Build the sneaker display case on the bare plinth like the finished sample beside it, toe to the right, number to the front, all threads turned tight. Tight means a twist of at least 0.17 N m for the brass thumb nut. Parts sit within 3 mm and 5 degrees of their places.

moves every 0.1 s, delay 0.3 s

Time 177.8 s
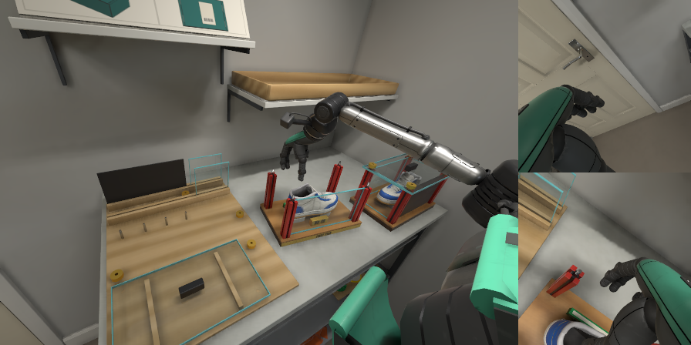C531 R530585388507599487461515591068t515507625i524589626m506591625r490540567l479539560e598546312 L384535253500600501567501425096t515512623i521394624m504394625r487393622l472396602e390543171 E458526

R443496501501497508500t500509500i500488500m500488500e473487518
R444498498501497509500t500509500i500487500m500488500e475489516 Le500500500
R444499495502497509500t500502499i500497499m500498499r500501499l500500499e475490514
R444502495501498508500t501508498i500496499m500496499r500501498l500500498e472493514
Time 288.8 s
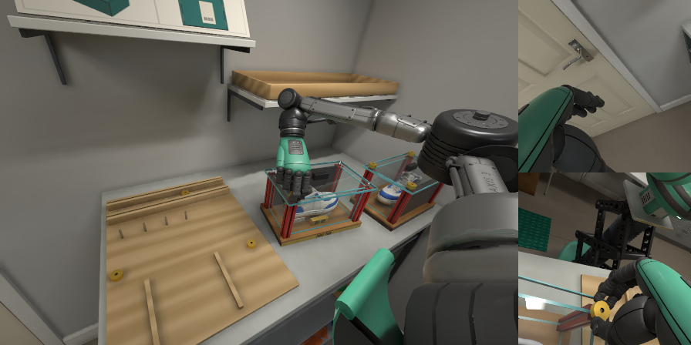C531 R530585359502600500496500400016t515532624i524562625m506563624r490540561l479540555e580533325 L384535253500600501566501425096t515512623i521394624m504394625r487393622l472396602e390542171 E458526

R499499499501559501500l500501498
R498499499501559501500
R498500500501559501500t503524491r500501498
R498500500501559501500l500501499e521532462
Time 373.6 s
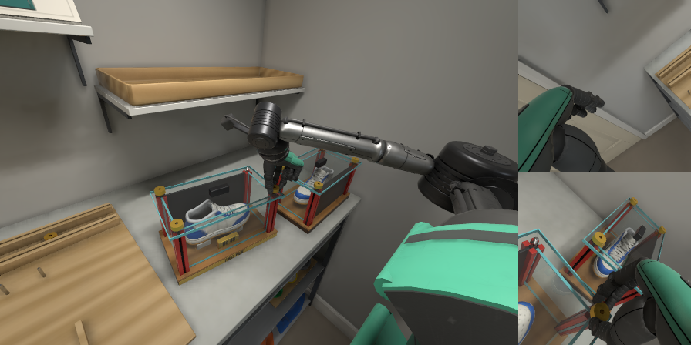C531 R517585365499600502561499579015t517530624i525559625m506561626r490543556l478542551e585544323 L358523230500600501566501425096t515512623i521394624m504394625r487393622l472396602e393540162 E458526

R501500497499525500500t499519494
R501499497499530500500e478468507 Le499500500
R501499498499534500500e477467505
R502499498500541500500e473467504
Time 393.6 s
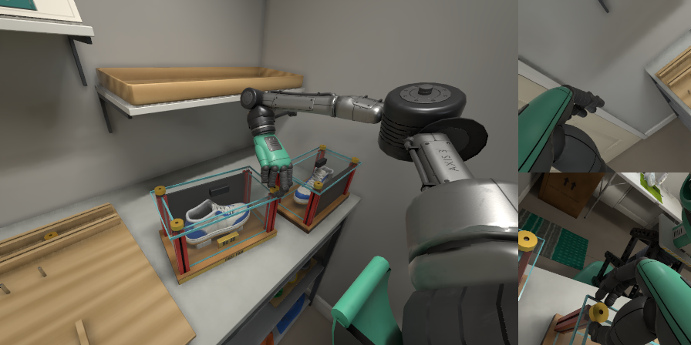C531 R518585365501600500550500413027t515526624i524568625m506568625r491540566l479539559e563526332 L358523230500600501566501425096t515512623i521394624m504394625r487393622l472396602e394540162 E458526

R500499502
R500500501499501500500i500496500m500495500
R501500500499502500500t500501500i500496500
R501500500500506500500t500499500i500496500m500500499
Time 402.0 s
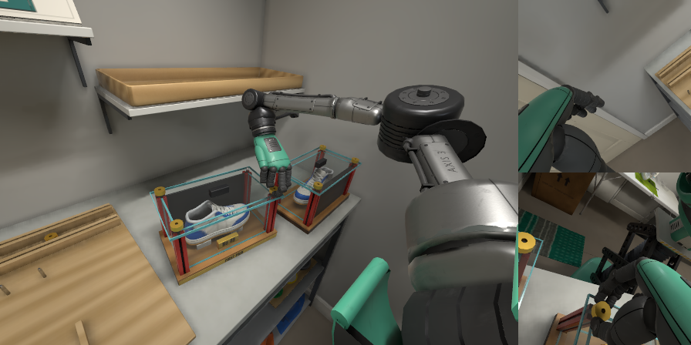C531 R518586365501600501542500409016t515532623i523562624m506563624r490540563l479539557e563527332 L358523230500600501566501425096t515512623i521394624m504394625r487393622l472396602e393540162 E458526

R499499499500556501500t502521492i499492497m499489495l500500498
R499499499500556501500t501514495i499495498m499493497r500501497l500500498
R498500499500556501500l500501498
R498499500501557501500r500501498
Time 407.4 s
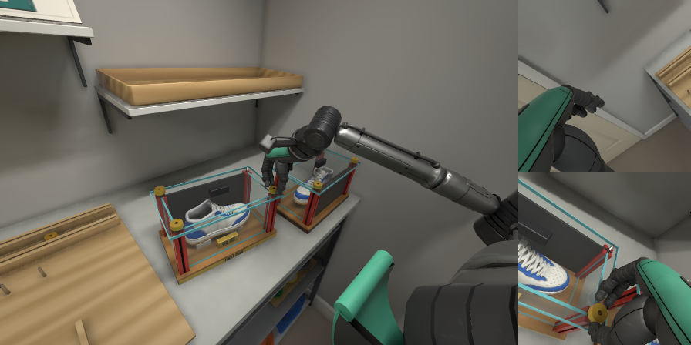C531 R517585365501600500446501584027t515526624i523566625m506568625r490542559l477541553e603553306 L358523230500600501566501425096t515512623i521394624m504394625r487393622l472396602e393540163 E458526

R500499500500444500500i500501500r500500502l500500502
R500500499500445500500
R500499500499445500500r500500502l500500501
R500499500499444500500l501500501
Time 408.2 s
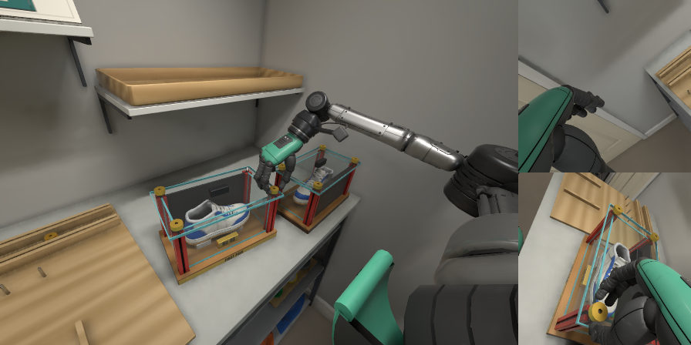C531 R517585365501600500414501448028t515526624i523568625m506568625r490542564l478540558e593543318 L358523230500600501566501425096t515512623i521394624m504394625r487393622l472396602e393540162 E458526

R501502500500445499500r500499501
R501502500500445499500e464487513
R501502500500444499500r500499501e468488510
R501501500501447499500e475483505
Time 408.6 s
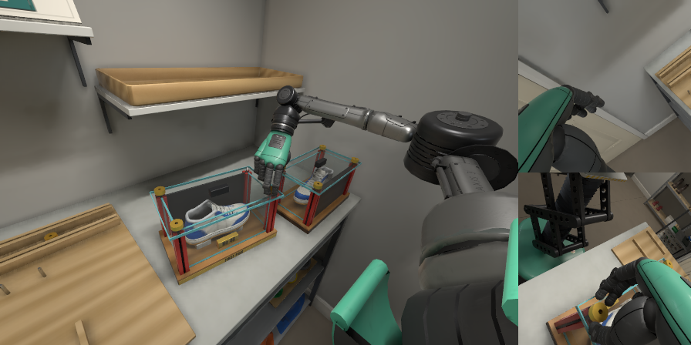C531 R518585365501600500474501403028t515526624i523568625m506568625r490541565l478539559e576534328 L358523230500600501566501425096t515512623i521394624m504394625r487393622l472396602e393540162 E458526

R501501500500466499500
R501500500500486499500
R501500501
hold
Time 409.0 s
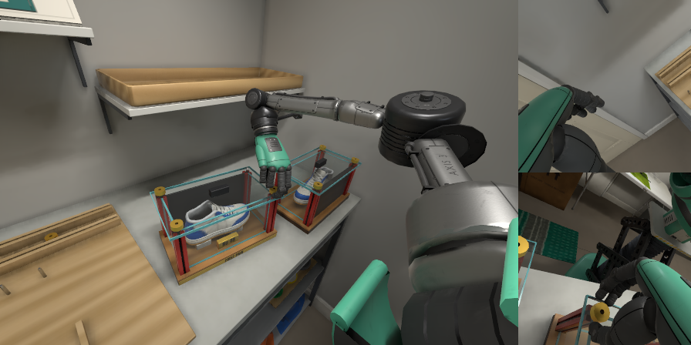C531 R518586365501600500545500411028t515526624i523568625m506568625r490540566l478539559e564529332 L358523230500600501566501425096t515512623i521394624m504394625r487393622l472396602e393540162 E458526

hold
hold
hold
hold
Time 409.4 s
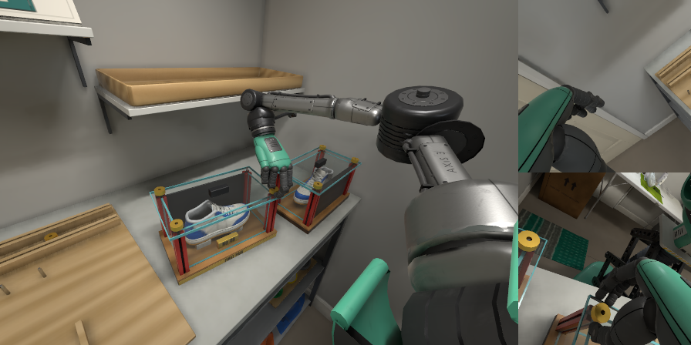C531 R518586365501600500549500413028t515526624i523568625m506568625r490540566l478539559e563527332 L358523230500600501566501425096t515512623i521394624m504394625r487393622l472396602e393540162 E458526

R499500500
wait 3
R501499499t500502500i500498500m500497500
Rt500508500i500493500m500492500
R501499500500501500500t500503500i500497500m501500500e501496498
R500499500500502500500t501507499i500498500m500498499r500500499l501500499
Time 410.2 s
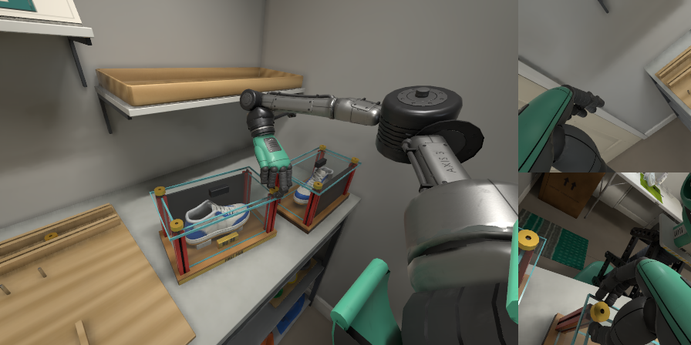C531 R518586365501600500549500413028t515526624i523568625m506568625r490540566l478539559e562527332 L358523230500600501566501425096t515512623i521394624m504394625r487393622l472396602e393540162 E458526

R500499500500506500500t502515495i499496498m500495497r500500497l501500498
R500500499500513500500t503524491i499491497m499489495
R501500499500529501500t502521492m500491496r500500497l501500497
R500500498500545501500t503522492i499491497m500491496r500500497
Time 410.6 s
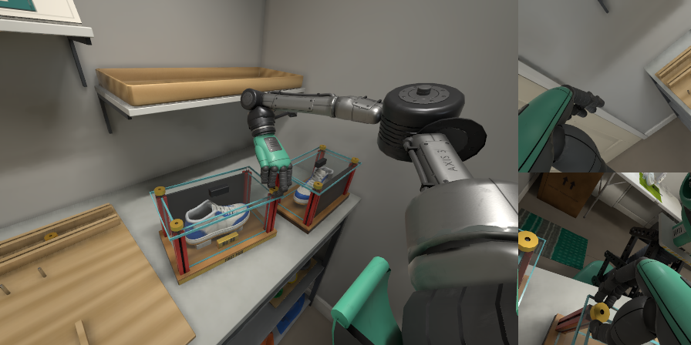C531 R518585365501600500548500412021t515529624i524564625m506565625r490540566l478539559e562526332 L358523230500600501566501425096t515512623i521394624m504394625r487393622l472396602e393540162 E458526

R500499498500554501500l501501498
R500499498500556500500i498491497r500500497l500500498
R500499499500557500500l500500498
R500499499500555501500
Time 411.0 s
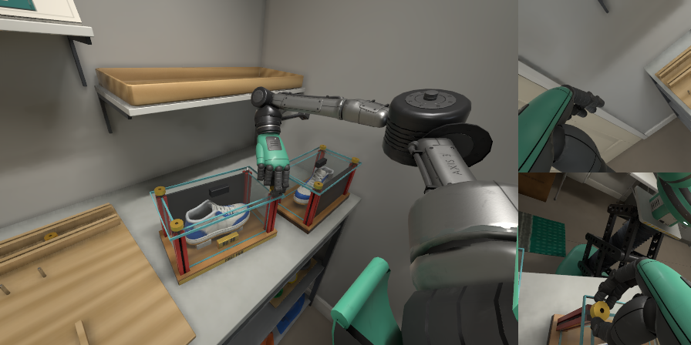C531 R518586365501600500514500401016t515532623i524563624m506562624r490540562l479539556e567529331 L358523230500600501566501425096t515512623i521394624m504394625r487393622l472396602e393540162 E458526

R500499499500495500500r500501497l500501498
hold
R498500499499479499500
R499499499t501522492r500501499l500501499
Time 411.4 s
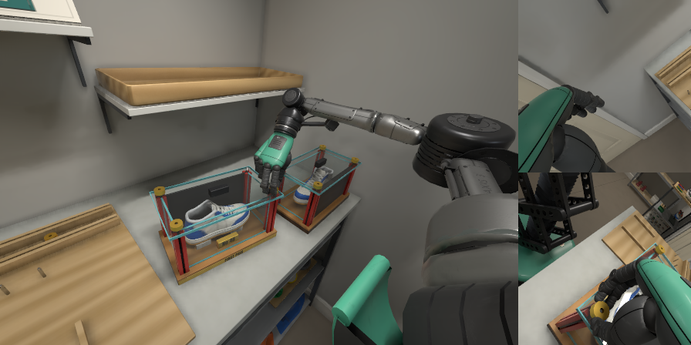C531 R517586365502600500442501418016t515531624i524563624m506562624r490540560l479539554e582535325 L358523230500600501566501425096t515512623i521394624m504394625r487393622l472396602e393540162 E458526

hold
Rt501519493i499492497m500493497
Rt500508498i499497499m500497499
Rt500499500i500501500m500500499r500499500l500499501
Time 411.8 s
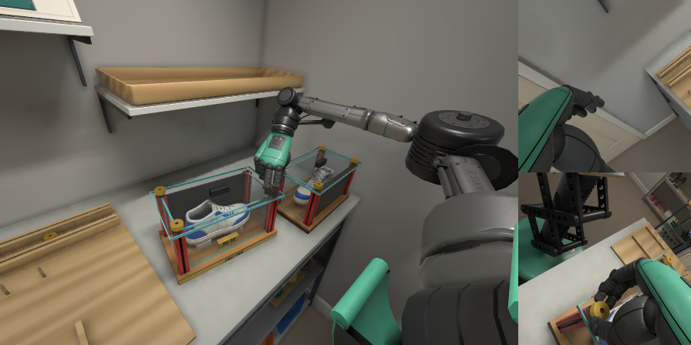C531 R518586365502600500462501408016t516532624i524563624m506562624r490541557l478541552e577534327 L358523230500600501566501425096t515512623i521394624m504394625r487393622l472396602e393540162 E458526

Rt500499500m500501500
Rt500499500i500502500m500502500
R500499500t500499500i500502500m500503500
Rt500496499i500505500m500505500r500500501
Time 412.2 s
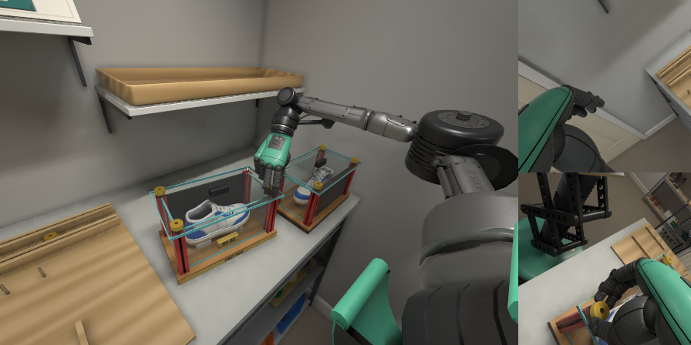C531 R518585365502600500462501408018t516531624i524563624m506563624r490541557l478541552e577534328 L358523230500600501566501425096t515512623i521394624m504394625r487393622l472396602e393540162 E458526

Rt499492500i500506501m500507501r500500503l500500503
Rr500499504
Rt499496501i500503501r500500506
Ri500502500l501500502
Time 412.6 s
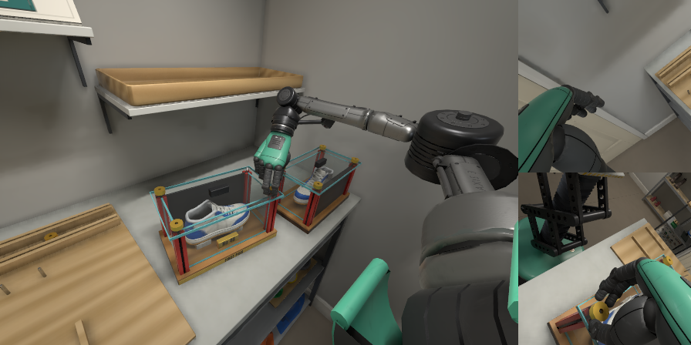C531 R517585365502600500462501408025t516527624i524567624m506567624r490540558l478540553e577534328 L358523230500600501566501425096t515512623i521394624m504394625r487393622l472396602e393540162 E458526

hold
R500499500m500501501r500500502l500500502
Rr500500502l500500502
R500498500m500501500
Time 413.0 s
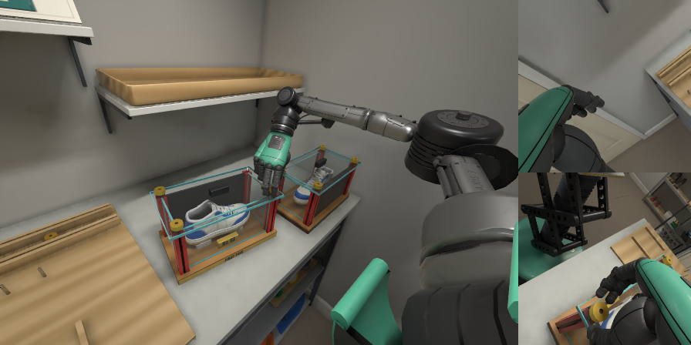C531 R517585365502600500462501407035t515521624i524572625m506571625r491540564l479540556e576534328 L358523230500600501566501425096t515512623i521394624m504394625r487393622l472396602e393540162 E458526

R500496499l501499502
R500492499
R501490500
R501490500
R500493500
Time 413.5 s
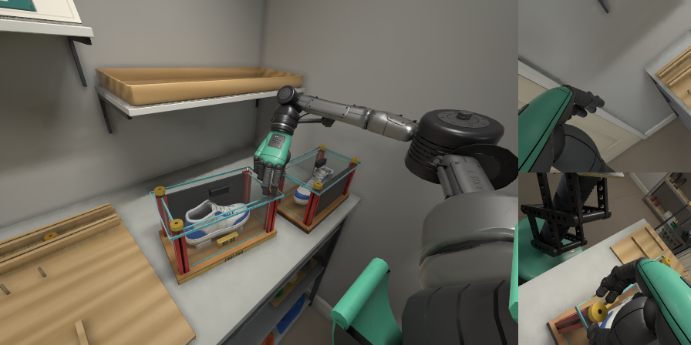C531 R517584365502600500462501407036t515522624i524572625m506572625r491540566l479539559e577534328 L358523230500600501566501425096t515512623i521394624m504394625r487393622l472396602e393540162 E458526

hold
hold
hold
Rt500499500i500501501
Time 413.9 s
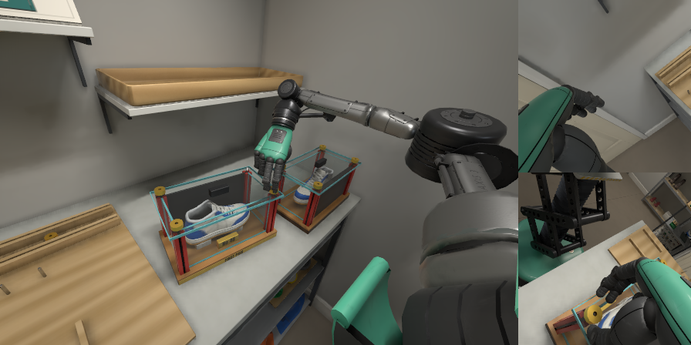C531 R517581365502600500462501408036t515522624i524572625m506573625r491540566l479539559e577533328 L358523230500600501566501425096t515512623i521394624m504394625r487393622l472396602e393540162 E458526

Rt500494501i499508502m500493497
Rt500482502i496520502m499479482
Rt500473500i494526499m499471462
Rt500473498i493524497m500480460
Rt500482496i494515496m501492469
Rt500491498i497507498m501499487
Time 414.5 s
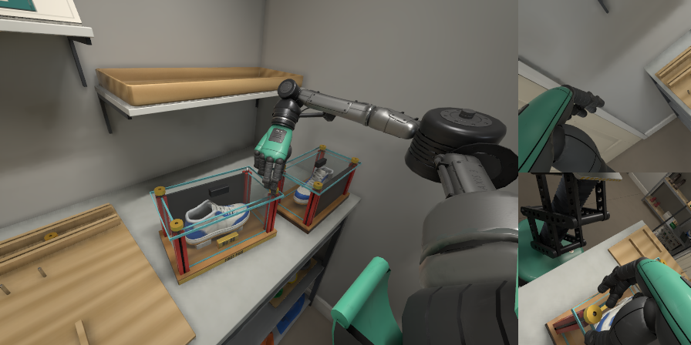C531 R517581365502600500462501407047t515511626i522586628m505558615r491540566l479539559e576533328 L358523230500600501566501425096t515512623i521394624m504394625r487393622l472396602e393540162 E458526

Rm501499494
Rm500500497
Rm500500497
R500498498t500508501i500496501
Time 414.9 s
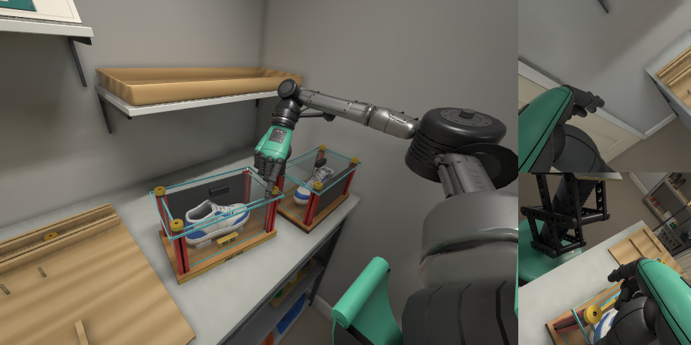C531 R517581365502600500462501407071t515488623i515605624m506544577r491540566l479539559e576533328 L358523230500600501566501425096t515512623i521394624m504394625r487393622l472396602e393540162 E458526

R500496493t500514502i500491502
R499491485t500516501i500489501
R499484473t500512500i500487500
R498478465t500510500i500489500
R498476460t500511500i500488500
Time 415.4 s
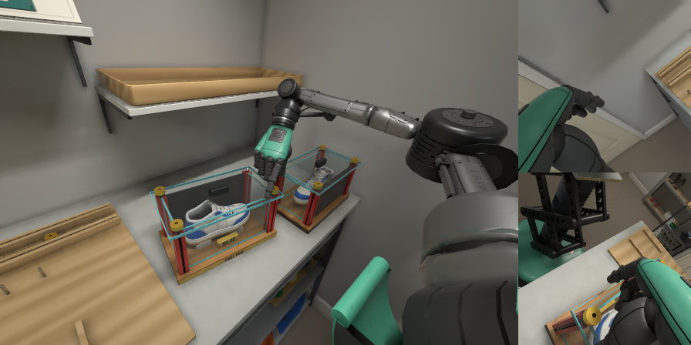C531 R517580364502600500462501407063t515495624i515601625m506543574r491540566l479539559e577533327 L358523230500600501566501425096t515512623i521394624m504394625r487393622l472396602e393540162 E458526

R498479464t500514500i500487500
R499484473t500512500i500488500
R500491484t500501500i500496500
R500496493t501506499i501492499m500500499r500500499l500500499
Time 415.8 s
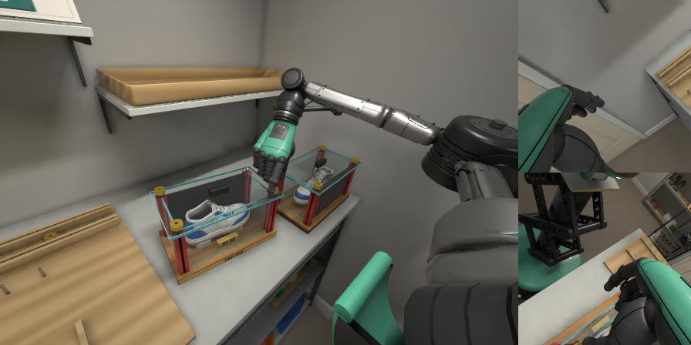C531 R517573352502600501462502407041t515509625i515586625m506543574r491540566l479539559e584535324 L358523230500600501566501425096t515512623i521394624m504394625r487393622l472396602e393540162 E458526

Rt500500499i500497500m500501500r499500500l500500501
Rt500503500i500496500m500500501
Rt500504500i500496500m500500501l500500501
Rt501514498i501486497m500500497r500501498l500500498
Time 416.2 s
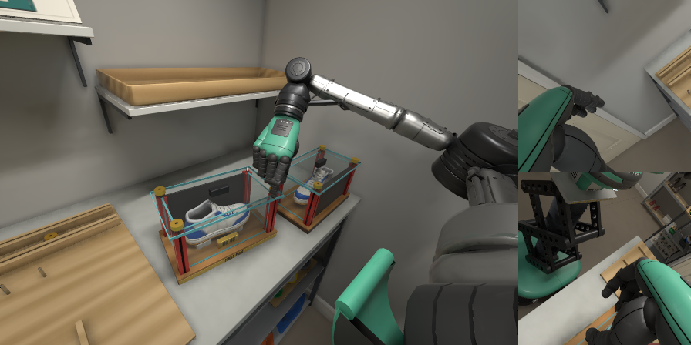C531 R516569344502600501462502407027t515518625i515576625m506543574r491540566l479539559e587537322 L358523230500600501566501425096t515512623i521394624m504394625r487393622l472396602e393540162 E458526

Rt499500500i499500500m500500499r501500500l500500499
Rt499497501l501500500 B499501506
Rm500500502r500500501l500500501 B498503517
B496506533
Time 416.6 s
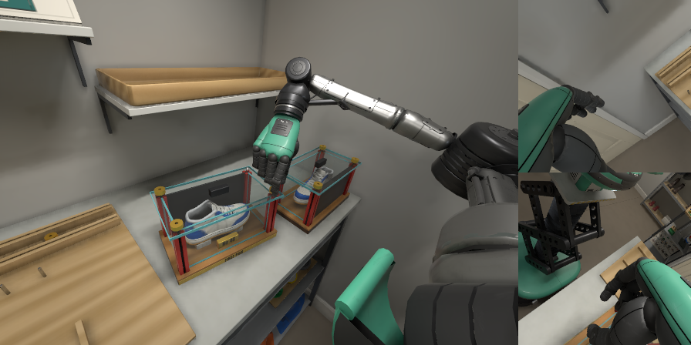C531 R516569344502600501462501407016t516525624i516568625m506544574r490540566l479539559e587536322 L358523230500600501566501425096t515512623i521394624m504394625r487393622l472396602e393540162 E458526

B495508548
B493510561
B492512570
B491513576
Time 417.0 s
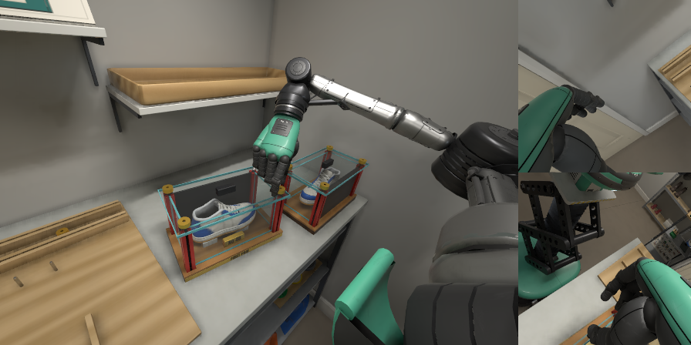C531 R516569344502600500462501407021t515522625i515571625m506544574r490540566l479539559e587536321 L358523230499600500566501425096t515512623i521394624m504394625r487393622l472396602e393540162 E458526

B491513579
B491513578
B491513574
B492512567
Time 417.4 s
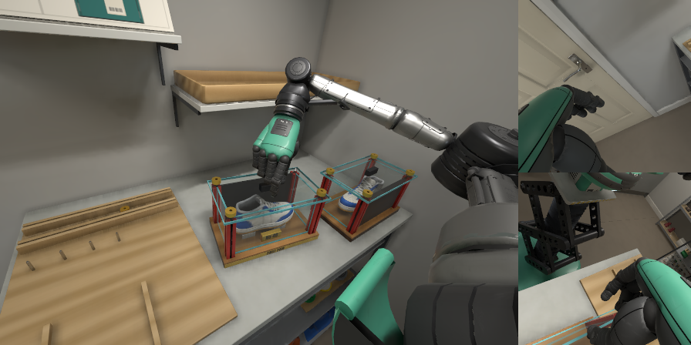C531 R516569344502600500462501407021t515522625i515572625m506544574r490540566l478539559e587536321 L358523230500600501566501425096t515512623i521394624m504394625r487393622l472396602e393540162 E458526

B494509556
B496507543
B497505528
B498502513
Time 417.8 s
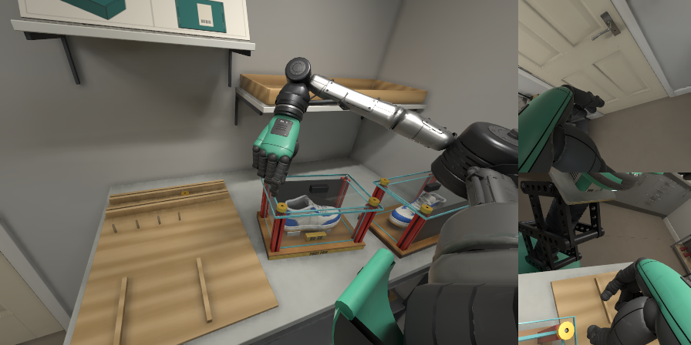C531 R516569344502600500462501407021t515522625i515572625m506544574r490540566l478539559e587536322 L358523230500600501566501425096t515512623i521394624m504394625r487393622l472396602e393540162 E458526

hold
hold
hold
hold
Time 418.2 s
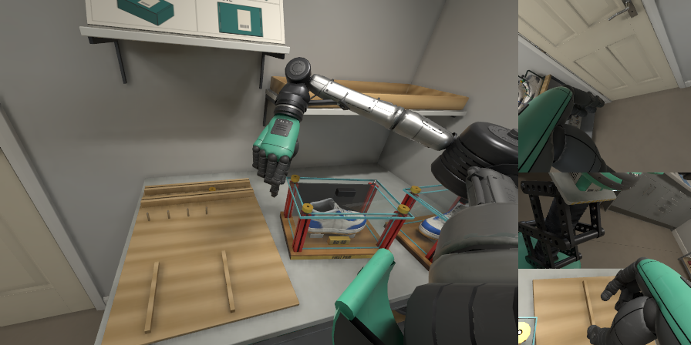C531 R516569344502600501462501407021t515522625i515572625m506544574r490540566l478539559e587536322 L358523230500600501566501425096t515512623i521394624m504394625r487393622l472396602e393540162 E458526

hold
hold
hold
hold
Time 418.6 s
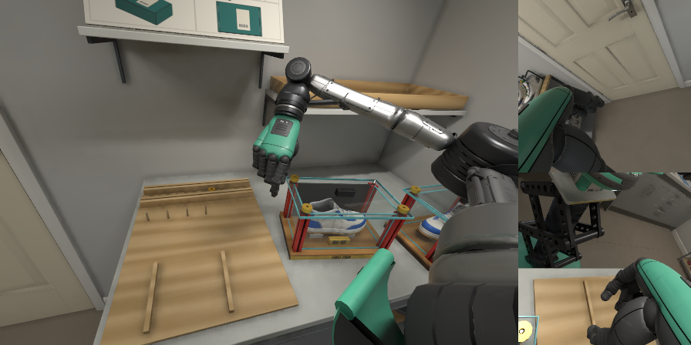C531 R516569344502600500462501407021t515522625i515572625m506544574r490540566l478539559e587536321 L358523230500600501566501425096t515512623i521394624m504394625r487393622l472396602e393540162 E458526

R495504505501502501500
R488508511502506502500
R478516520504510504500
R470522528506514505500
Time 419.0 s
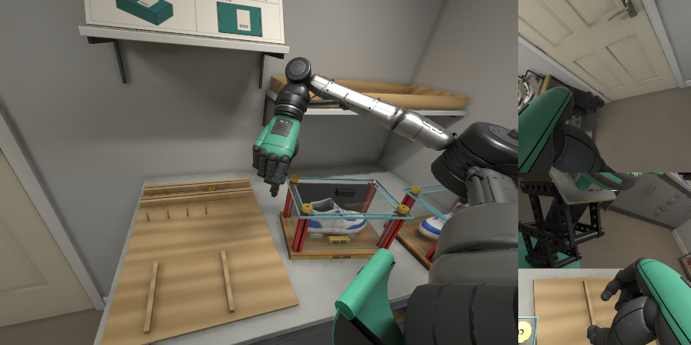C531 R516569344502600500462501407021t515522625i515572625m506544574r490540566l478539559e587536322 L358523230500600501566501425096t515512623i521394624m504394625r487393622l472396602e393540162 E458526

R465528532506516506500
R463529533507518506500
R462530533507518507500e484496508
R461530533508518507500
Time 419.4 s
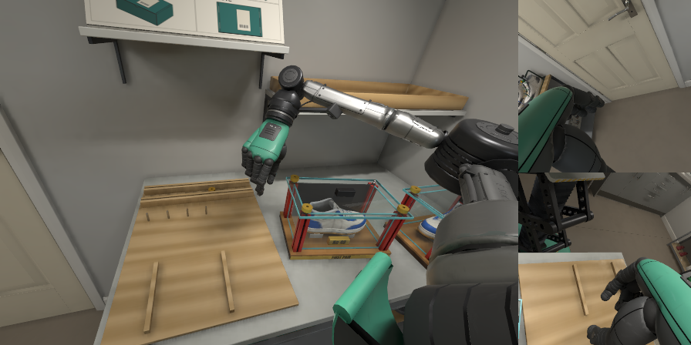C531 R508574351498600505451503413021t515522625i515572625m506544574r490540566l478539559e584536324 L358523230500600501566501425096t515512623i521394624m504394625r487393622l472396602e393540162 E458526

R462530533508518507500
R464530534508518507500
R467530538508518508500
R470529541508518508500e475504511
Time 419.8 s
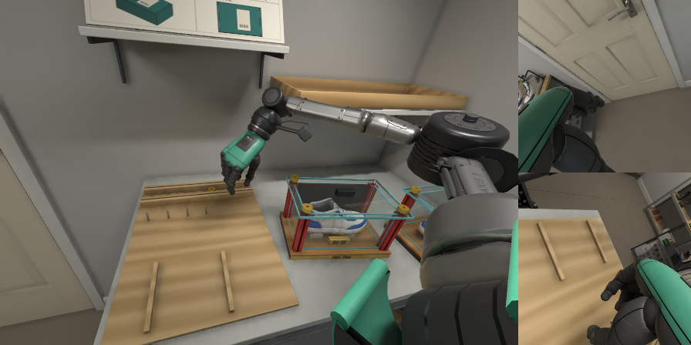C531 R493586365493599515431506428021t514522625i515572625m506544574r490540566l478539559e577534328 L358523230500600501566501425096t515512623i521394624m504394625r487393622l472396602e393540162 E458526

R473528544507517507500
R475526546507517506500
R478527546507516506500
R481525544506514506500
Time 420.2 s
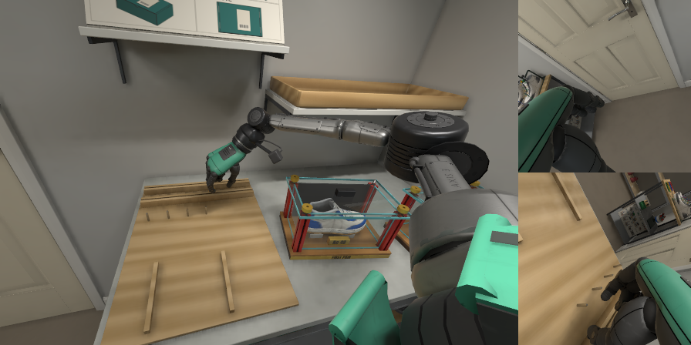C531 R480599380489596526415505447021t515522625i515572625m506544574r490540566l478539559e568536332 L358523230500600501566501425096t515512623i521394624m504394625r487393622l472396602e393540162 E458526

R486520535505510505500
R491514523504506503500
R496507511502503501500
hold
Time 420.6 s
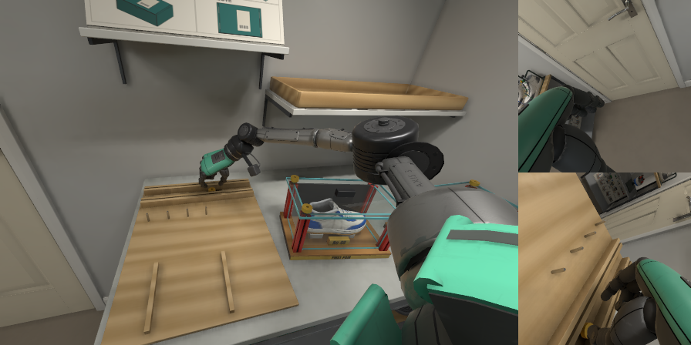C531 R470609398489593536406502467021t515522625i515572625m506544574r490540566l478539559e555541335 L358523230500600501566501425096t515512623i521394624m504394625r487393622l472396602e393540162 E458526

R500500500
hold
hold
R499504505
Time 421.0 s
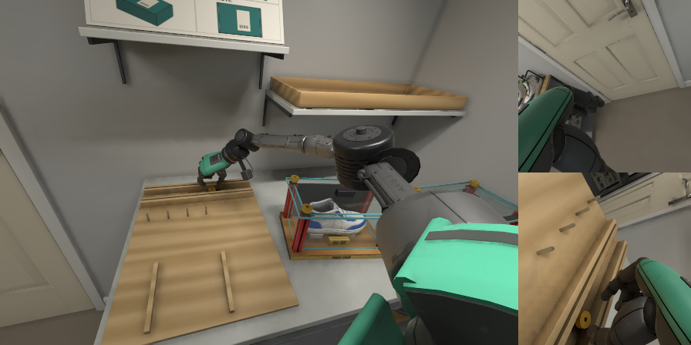C531 R468613404489591539404500472021t515522625i515572625m506544574r490540566l478539559e550545336 L358523230500600501566501425096t515512623i521394624m504394625r487393622l472396602e393540162 E458526

R499510510501501501500
R498518512
R499522511
R499521507
R500515503
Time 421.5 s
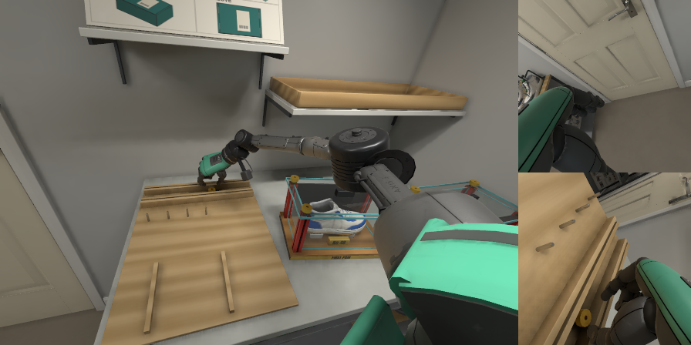C531 R468615406488591540404500472021t515522625i515572625m506544574r490540566l478539559e548546336 L358523230500600501566501425096t515512623i521394624m504394625r487393622l472396602e393540162 E458526

R500508500
hold
hold
hold
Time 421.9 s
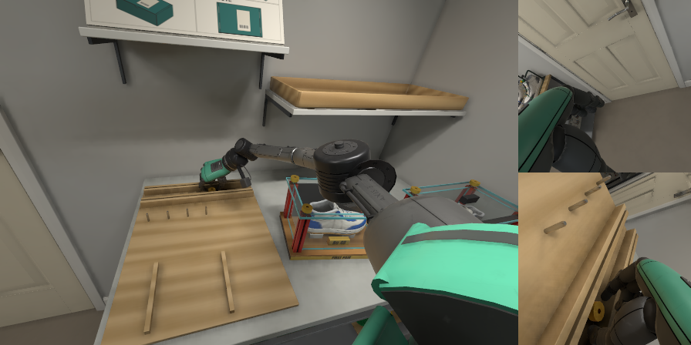C531 R467623409488591540404500473021t515522625i515572625m506544574r490540566l478539559e543552336 L358523230500600501566501425096t515512623i521394624m504394625r487393622l472396602e393540162 E458526

Rt500506499i500498500
Rt500508499i500495500
hold
Ri500495500
Rt500503500i500495500
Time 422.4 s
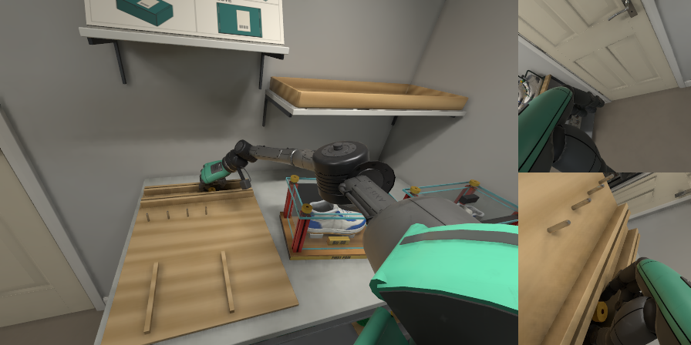C531 R467624409488591540404500473019t514524625i515571625m506544574r490540566l478539559e543553336 L358523230500600501566501425096t515512623i521394624m504394625r487393622l472396602e393540162 E458526

Ri500495500
Rt501500500i500498500
Rt501505498i501495498m500500499r500500499l501500499
Rt501509497i501491497m500500497r500500497l501500497
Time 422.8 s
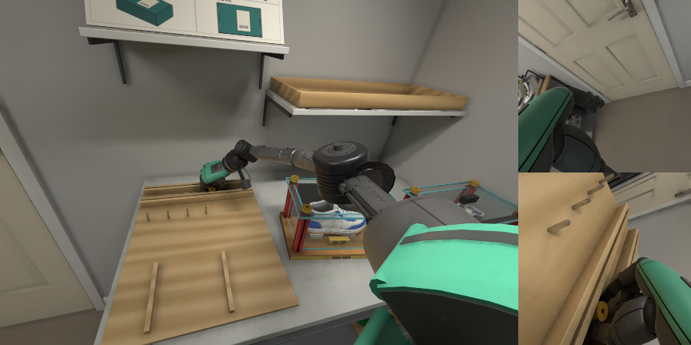C531 R467624409488591540404500473011t515529624i515566626m506544574r490540566l478539559e543553336 L358523230500600501566501425096t515512623i521394624m504394625r487393622l472396602e393540162 E458526

Rt501510497
R500498500i501491498m500500497r500500497
R500491500t500509498m500500497r500500497l501500498
R501482499t500507499i501492498m500500497l501501498
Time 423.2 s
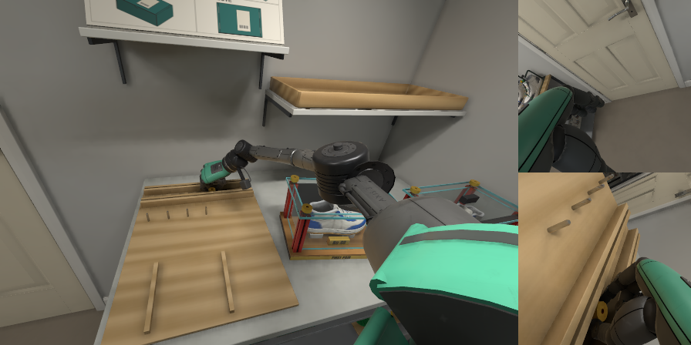C531 R467624409488591540404500473010t515530624i515565625m506544573r490540564l479539558e543553336 L358523230500600501566501425096t515512623i521394624m504394625r487393622l472396602e393540162 E458526

R504470495500501500500t500503500i501496499m500500497r500500497l500501498
R509463489500502500500m500500497l500501498
R518460479500503500500t500504499m500500497r500501498
R527464469499503500500t500505499
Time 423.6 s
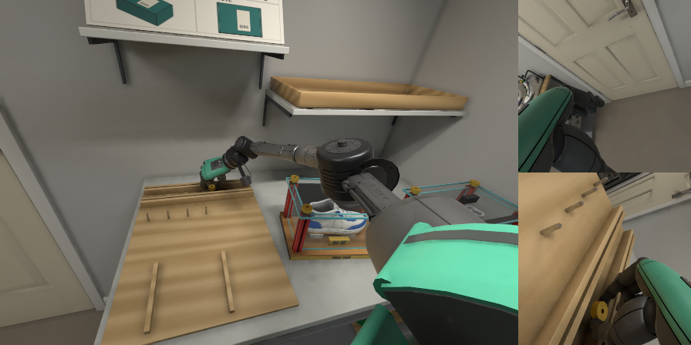C531 R468619409488591541404500473010t515530624i515565625m506544569r490540561l479540555e544551336 L358523230500600501566501425096t515512623i521394624m504394625r487393622l472396602e393540162 E458526

R533468463499503500500t500506499i501495499r500502499
R536469462499503500500t500507498i501494498e557486480
R538469464499503499500t500508498i501492498m500501499r499501499l500501499
R539468468t500509498i501491498m500501498r499501498l500501498
